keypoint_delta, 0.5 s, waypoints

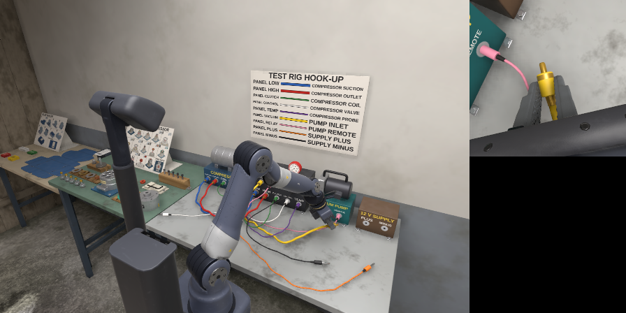R 378 752 962, 49 87 8, 17 0 -99, 19. Base. Camera 1643, -1 41 91, 100 3 0

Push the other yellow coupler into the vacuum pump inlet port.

R491509538463500538478500586
